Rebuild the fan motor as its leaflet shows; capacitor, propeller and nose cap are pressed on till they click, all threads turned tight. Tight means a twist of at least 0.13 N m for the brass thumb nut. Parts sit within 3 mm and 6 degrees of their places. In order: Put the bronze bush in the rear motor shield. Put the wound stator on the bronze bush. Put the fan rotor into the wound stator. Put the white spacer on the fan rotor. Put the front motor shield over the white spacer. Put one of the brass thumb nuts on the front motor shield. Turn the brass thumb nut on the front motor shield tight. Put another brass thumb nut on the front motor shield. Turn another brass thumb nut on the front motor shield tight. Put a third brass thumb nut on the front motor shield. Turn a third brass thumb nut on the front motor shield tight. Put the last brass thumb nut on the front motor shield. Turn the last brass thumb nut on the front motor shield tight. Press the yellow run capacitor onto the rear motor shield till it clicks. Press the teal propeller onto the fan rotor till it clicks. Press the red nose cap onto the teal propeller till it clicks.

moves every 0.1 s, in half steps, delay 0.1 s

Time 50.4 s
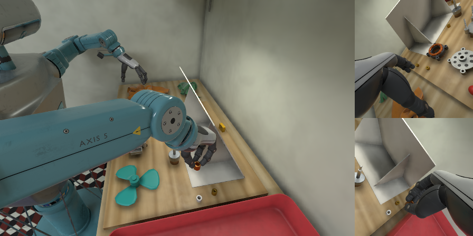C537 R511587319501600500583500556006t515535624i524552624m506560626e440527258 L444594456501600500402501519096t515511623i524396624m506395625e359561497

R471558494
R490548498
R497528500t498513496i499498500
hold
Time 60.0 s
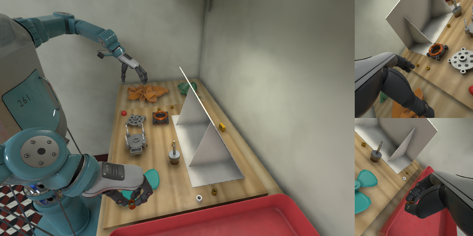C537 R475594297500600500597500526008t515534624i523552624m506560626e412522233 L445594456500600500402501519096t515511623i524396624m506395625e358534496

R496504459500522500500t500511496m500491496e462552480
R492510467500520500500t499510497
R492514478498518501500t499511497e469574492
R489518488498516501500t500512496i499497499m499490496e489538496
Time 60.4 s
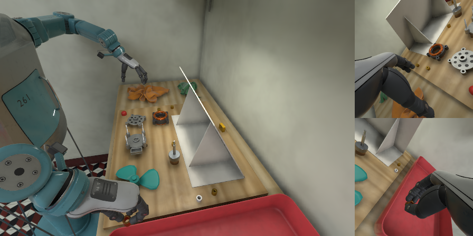C537 R474595290500600501599500513007t515534624i524552624m507560625e406533230 L445594456501600500402501519096t515511623i524396624m506395625e358533496

R490514498499512498500t500511496i499498499m499491496e497514500
R490516506499510498500t499510497i499499500
R490516519500508500500
R492516536i500499500e511588522
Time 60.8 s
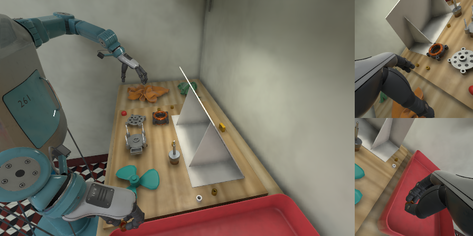C537 R472599291500600500600500504007t515534624i523552624m506560625e404541230 L445594456501600500402501519096t515511623i524396624m506395625e358534496

R492516555498500501500e526584530
R494510569497496500500e538580541
R495504579500492500500e548572549
R494496585500488500500e553558552
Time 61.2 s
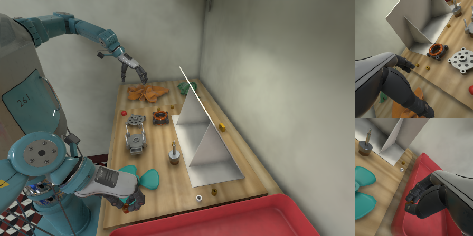C537 R471602303500600500600500505007t515534624i523552625m506560625e409559237 L445594456501600500402501519096t515511623i524396624m506395625e358533496

R496488586500484500500e557544554
R494482585500482500500t500511497e559530555
R493480580501480502500t500512496i499497499m499490496e556520552
R492476573501482502500t500514495m499489495e553510549
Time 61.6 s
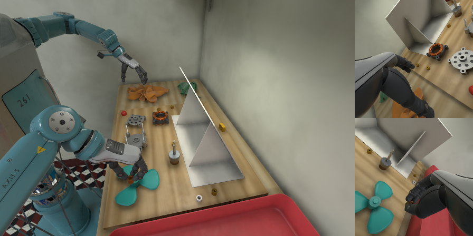C537 R470599321500600500599500517007t515534624i523552625m506560625e421569248 L445594456501600500402501519096t515511623i524396624m506395625e358533496

R490474565500484500500t499512496m500490496e547504544
R491476556502484499500t499509497i500499499m500491496e540498540
R491480545503486500500e532496531
R494484532501490502500e525496523
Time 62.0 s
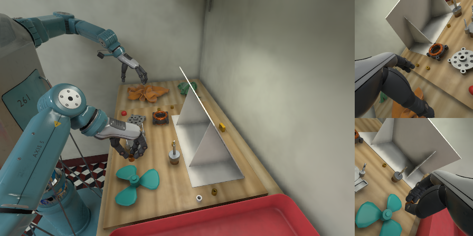C537 R468594334500600500596500529007t515534624i523552624m506560625e431571258 L445594456501600500402501519096t515511623i524396624m506395625e358533496

R497488521500492500500e517494517
R499494511
R500498503
hold
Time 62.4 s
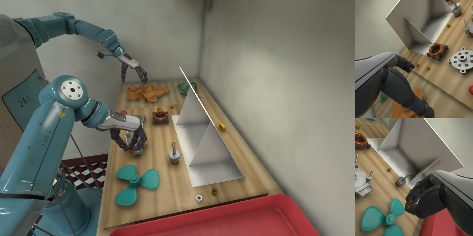C537 R467592338500600500594500533007t515534624i523552624m506560625e435570262 L445594456501600500402501519096t515511623i524396624m506395625e358533496

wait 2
R494506521
R490514546
R487520570
R483524584
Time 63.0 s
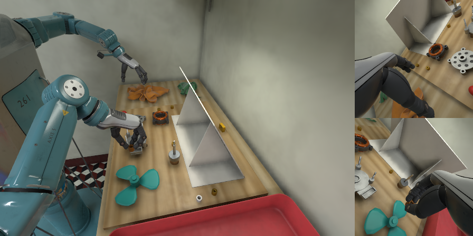C537 R466593343500600500594500533007t515534624i523552624m506560625e437572267 L445594456501600500402501519096t515511623i524396624m506395625e358533496

R481526591
R481528591t499511497m500490496
R481528591t499513496i499498500m500489495
R481528588t499514495i499497499e504514584
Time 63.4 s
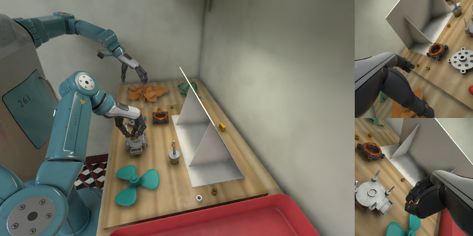C537 R462600364500600500594500533007t515534624i523552624m506560625e441580290 L445594456501600500402501519096t515511623i524396624m506395625e358533496

R484538575m499488494e497512566
R487548559e490516546
R492550536e486518523
R498544515e487514503
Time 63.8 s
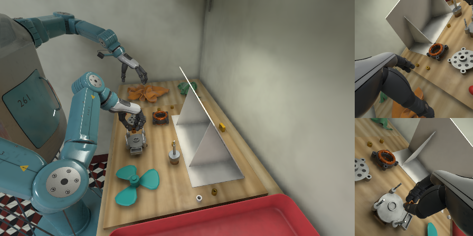C537 R459607378500600500594500533006t514534624i523551624m506560625e440582300 L445594456501600500402501519096t515511623i524396624m506395625e358533496

R500526503t499511496i500499500m500490495
Rt499509497i500501500m500491496
hold
R500500500
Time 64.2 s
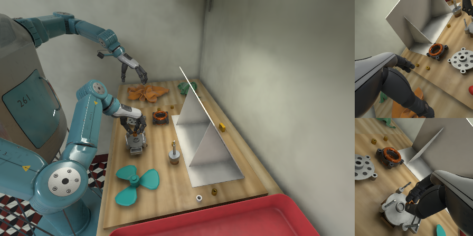C537 R458613380500600500594500533007t514534624i523551624m506560625e438584301 L445594456501600500402501519096t515511623i524396624m506395625e358533496

hold
hold
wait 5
R500514506
R499530508
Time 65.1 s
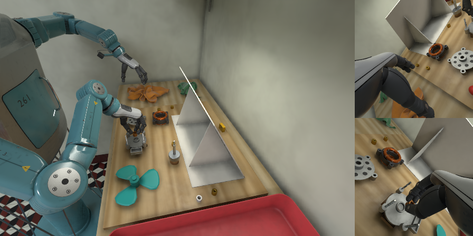C537 R458613380500600500594500533007t514534624i523552624m506560625e438584301 L445594456501600500402501519096t515511623i524396624m506395625e358533496

R498530507
R498524504
R498520501
R500518500
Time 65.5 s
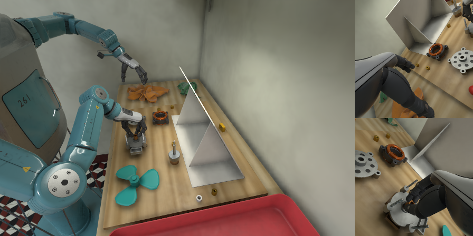C537 R458619381500600500594500533007t514534624i523552624m506560625e437586301 L445594456501600500402501519096t515511623i524396624m506395625e358533496

R500512500
R500504500
hold
hold
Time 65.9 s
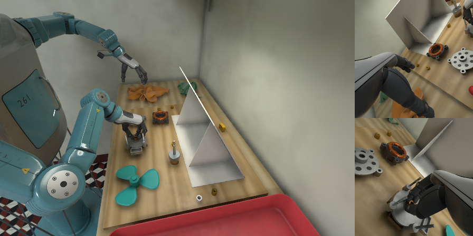C537 R458621381500600500594500533007t514534624i523552624m506560625e436587301 L445594456501600500402501519096t515511623i524396624m506395625e358533496

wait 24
Rt498509497
hold
hold
hold
hold
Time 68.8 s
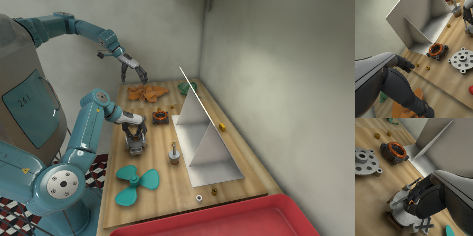C537 R458621381500600500594500533008t514534624i523552624m506560625e436587301 L445594456501600500402501519096t515511623i524396624m506395625e358533496

Rt499508498 L508506491500510500500
R500500500t499504499m500496498 L518510481500520500500
Rt500499500m500501500 L527516474500528500500
R500494500i500501500 L535518467500534500500
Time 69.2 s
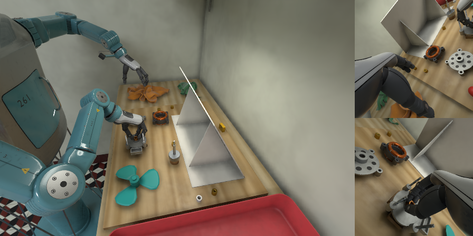C537 R458621381500600500594500533008t514533624i523552624m506560625e436587301 L447595454501600500404501528096t515511623i524396624m506395625e361533496

R500472500t500499500i500502500m500502500 L536518466500536500500
R502446499t500498500i500504500m500502500 L536520466500536500500
R505426488t500496500i500505500m500504500e525472502 L535520464500536500500
R508418472500498500500t501494500i501511501m500506500 L535520464500538500500
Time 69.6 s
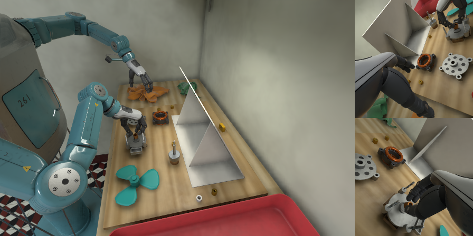C537 R458613381500600500594500533013t514531624i523555624m506563625e437585301 L455600446500600500415500552096t515511623i524396624m506395625e373534495

R512430444498494501500t501496500i501511501m500504500 L536520466500538500500e564500482
R518448420498492501500 L538520464500538500500
R524468402500490500500i500505501 L538518464502536499500
R526484395500490500500 L535518464502536499500
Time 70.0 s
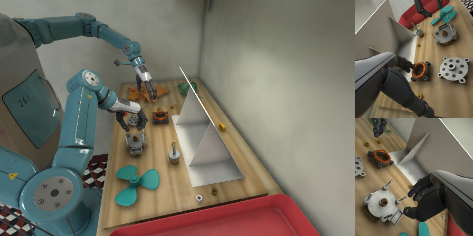C537 R462599365500600500592500538025t514527624i524566625m506567625e441578287 L464604438500600500435500576096t515511623i524396624m506395625e390535489

R526492393498490501500 L535518464499538498500
R526492393498490501500t501500500e466458379 L538520464499538498500
R526492393500488500500e456448379 L536520466500538500500
R526492393500488500500e445442386 L536518466502536499500
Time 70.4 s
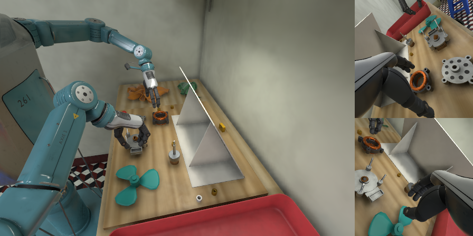C537 R467597345500600500590500544026t515526624i524568626m506567625e436573267 L471608431500600499456500590096t515511623i524396624m506395625e399539484

R526492393500490500500e438434395 L535520464502536499500
R524492394500490500500 L534520465500536500500
R526492393500490500500 L529516472500530500500
R526492395500490500500 L520512480500520500500
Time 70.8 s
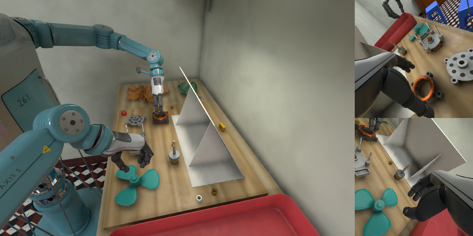C537 R472596322500600500585500552026t515526624i524568626m506567625e424559245 L478612424500600499481500598096t515511623i524396624m506395625e412545473

R520492413500492500500 L511504488502510499500
R514494437500494500500
R508498467 L501500502
L501500502500500500500
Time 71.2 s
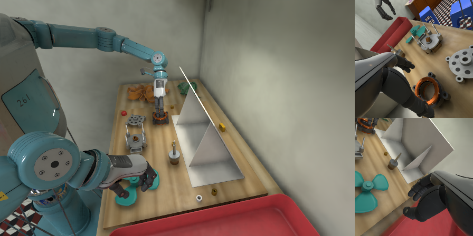C537 R476594305500600500582500557026t515526624i524568626m506567625e412545234 L480613421500600500488500599096t515511623i524396624m506395625e416546468

hold
hold
hold
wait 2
L500518503
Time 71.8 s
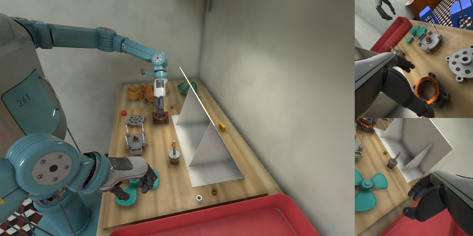C537 R476594305500600500582500557026t515526624i524568626m506567625e412544233 L480613421500600500488500599096t515511623i524396624m506395625e416546468

L498534504
L498542504
L498540501
L500536500
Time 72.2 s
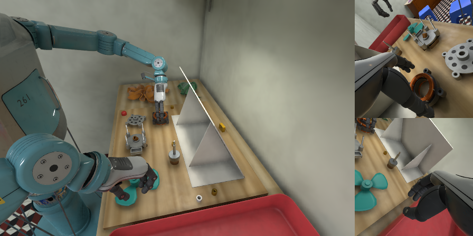C537 R476594305500600500582500557026t515526624i524568626m506567625e412544233 L480620422500600500488500599096t515511623i524396624m506395625e416550467

L500530500
L501518502
Le503496500
L500500500
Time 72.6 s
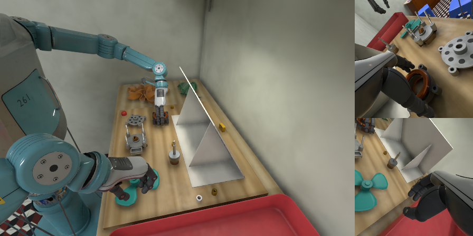C537 R476594305500600500582500557026t515526624i524568626m506567625e412544233 L480625422500600500488500599096t515511623i524396624m506395625e417553465

hold
R500498500
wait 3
Lt500490501i500508501m500505500
hold
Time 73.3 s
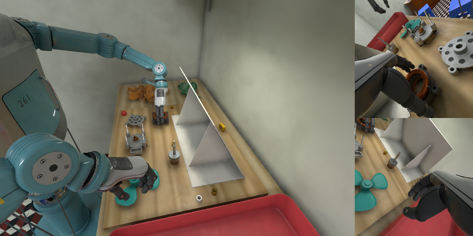C537 R476594305500600500582500557026t515526624i524568626m506567625e412544233 L480625422500600500488500599096t515511623i524396624m506395625e417553465

Li500507501m500505500
Lt500494500i500505500m500505500
Lt500494500i500505500m500505500
Lt500493500m500505500
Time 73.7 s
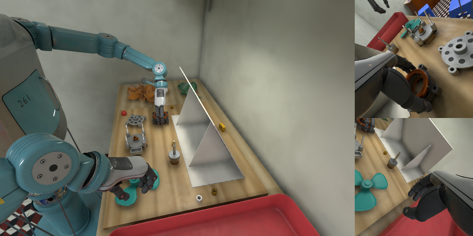C537 R476594305500600500583500557026t515526624i524568626m506567625e412544233 L480625422500600500488500599083t515501624i524404626m506401625e417553465

Lt500498500i500505500m500505500
Li500501500m501505500
Li500499500m501505500
Li500499500m500505500
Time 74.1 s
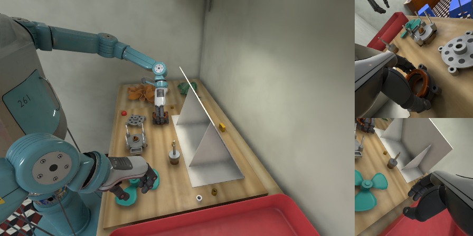C537 R476594305500600500583500557026t515526624i524568626m506567625e412544233 L480625422500600500488500599076t516498624i524408625m506407625e417553465

Lt500487501i500506501
Lt501474499i499513500m500510499
Lt502462496i499518500m500516498
Lm500517498
L500490500t501464495i499518499
L500470500
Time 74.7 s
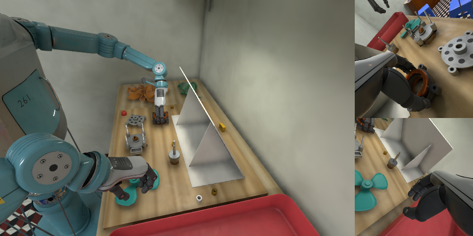C537 R476594305500600500582500557026t515526624i524568626m506567625e412544233 L480625422500600500488500599072t516496625i524409626m506408625e417553465

L499444496
L496424490
L491422481500498500500
L483428465e490458519
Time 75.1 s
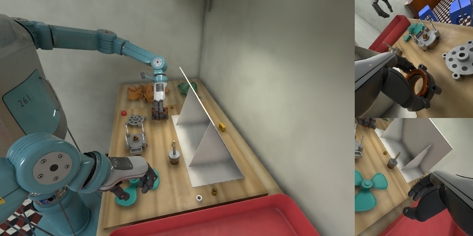C537 R476594305500600500582500557026t515526624i524568626m506567625e412544233 L479616422500600500488500599072t515495625i525409625m506408625e416548468

L474438449498498501500e492460515
L465450432498496501500e495466510
L459464422500496500500e501470504
L456470416500496500500e507472496
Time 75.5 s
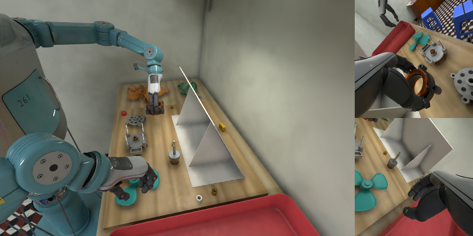C537 R476594305500600500582500557026t515526624i524568626m506567625e412544233 L474603411500600500486500599072t515495625i525409625m506408625e415540471

L455472415498496501500t503465495i498518500e512472489
L453472413497496500500e515470481
L455482418499496498500e520474474
L460496424500496500500e522480473
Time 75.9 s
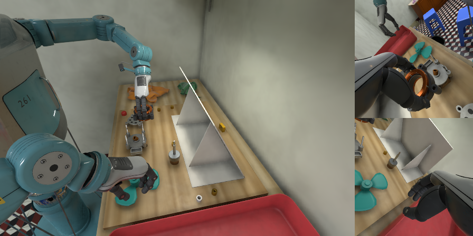C537 R476594305500600500583500557026t515526624i524568626m506567625e412544233 L465598393500600500483500599072t515495625i524409625m506408625e417534469

L469514440e520494474
L484528466498498501500e514508480
L492530488
L496516498
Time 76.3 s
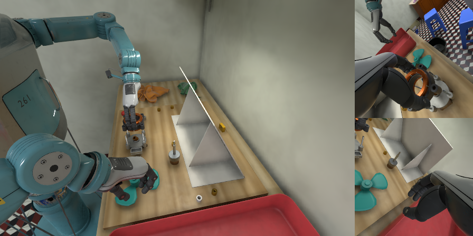C537 R477594304500600500583500556026t515526624i524568626m506567625e412544233 L458600380500600500481500598072t516495625i524409625m506408625e421532463

L500502500
hold
hold
L498502501499500498500
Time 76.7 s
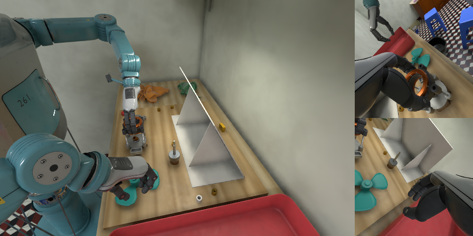C537 R476594305500600500582500557026t515526624i524568626m506567625e412544233 L458603380500600500480500598072t516495625i524409626m506408625e421533463

L498508501497500497500
L498512501
L500512500
L500520500
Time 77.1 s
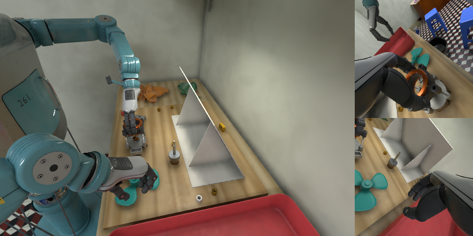C537 R476594305500600500582500557026t515526624i524568626m506567625e412544233 L458605380501600499480501598072t516495625i524409626m506408625e421535464

L500528500
L500536500
L500536500
L499530498
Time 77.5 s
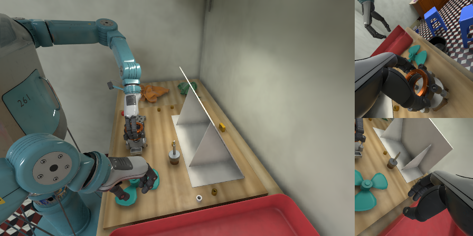C537 R476594305500600500583500557026t515526624i524568626m506567625e412544233 L458611380501600499480501598072t516495625i524409626m506408625e421539463

L499520498e503508495
L500510500e502500499
Le502498499
hold
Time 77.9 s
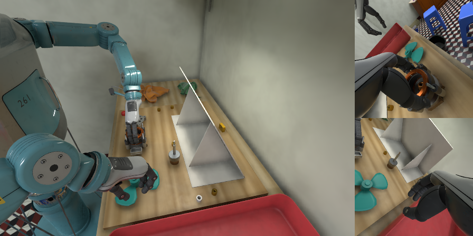C537 R476594305500600500582500557026t515526624i524568626m506567625e412544233 L458617380501600499480501598072t516495625i524409626m506408625e422541462

hold
R510502523500492500500i500499500 L500500500t500482499i499509500m500509499
R521506548500482500500t500504499i500497499m500498499 Lt499500500i500501500m500501500
R532508573500474500500t500501500i500497500m500498500 L500498500t500501500i500499500m500499500
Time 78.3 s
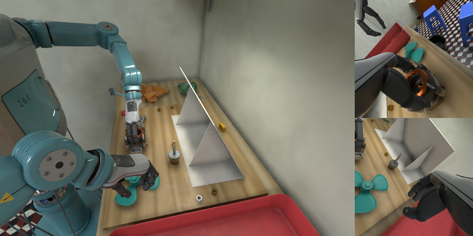C537 R478594308500600500580500560026t515526624i524567625m506567625e413546234 L458617380501600499480501598072t516496625i524409625m506408625e422541462

R538508589500468500500t500502500i500498500m500499500 L498494501t500501500i500498500m500498500
R540510598502466499500t500506499i499497499m500497499 L498474504500498500500t500501500i500498500m500498500
R540510598502466499500t500500501i500499500m500499500 L498452513500494500500t500502500i500497500m500497500
R539508596502466499500t500501500i500499500e567528583 L493442535498484501500t500509500i500492500m500492500
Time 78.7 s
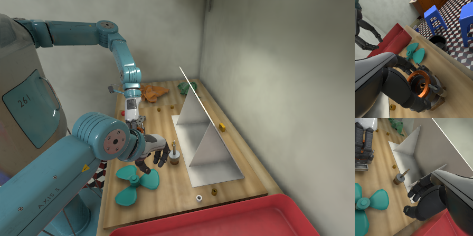C537 R486597327500600501564500577019t515531623i523564625m506565624e428560248 L458613381501600499479501598077t516498625i524407625m506406625e421540462

R539508596502466499500t500505499i500497500m500497500e564516585 L490446562498474501500t500509500
R540508598500466497500t500502500i500499500m501500500 L486464576500468500500t499507500m500496500
R539510593502468499500t500499500i500501500 L486480581501464502500e442470558
R533508575502474499500t500496501 L484488583501462502500i499500500e438480554
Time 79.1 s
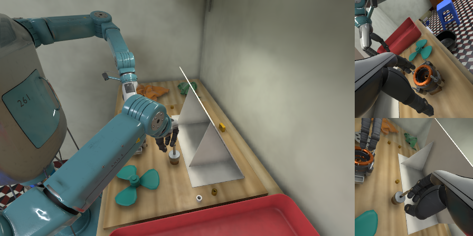C537 R494598348500600501542499591015t515533623i523562625m506563625e441565267 L455603394501600499460502592094t515508624i524399625m506399625e413532473

R522504553502482499500 L484488583500462500500e431488555
R511502528502490499500 L484488583500464500500e430496548
L486488584501464502500e427496545
L487486583501464502500
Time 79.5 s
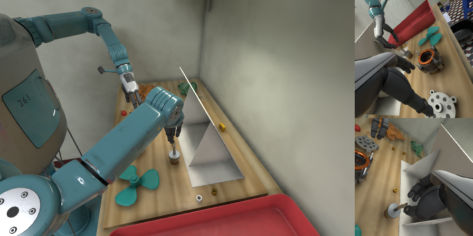C537 R499600357500600502531498595020t515530624i524564625m507565625e448565279 L452601412501600499436502577094t515508624i524399625m506399625e398529485

R499500498 L487488583501464502500
L487488583501462502500
L486488584501462502500
R500500500 L486488584500464500500
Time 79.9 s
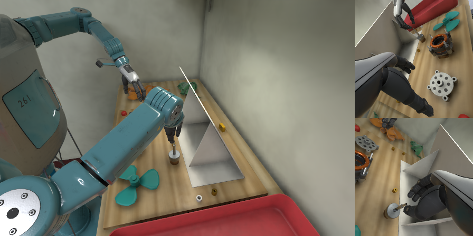C537 R498599357500600502531498595020t515530624i524564625m507565625e448565279 L449598432501600500416501554094t515508624i524399625m506399625e378530494

L486488584500464500500
L487488583501464502500
L486488578501464502500
L490490565501470502500
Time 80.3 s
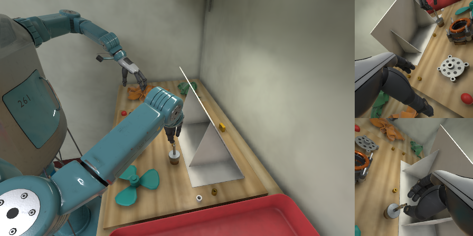C537 R498599357500600502531498595020t515530624i524564625m507565625e448565279 L446595448500600500405500532094t515508624i524399625m506399625e366531496

L491492548500478500500
L497496527
hold
L500500500501500502500
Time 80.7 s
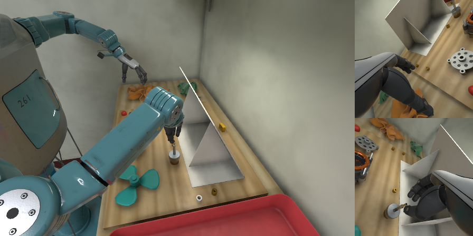C537 R498599357500600502531498595020t515530624i524564625m507565625e448565279 L445594456501600499402501520094t515508624i524399625m506399625e358533496

hold
hold
R498516501
R498534501
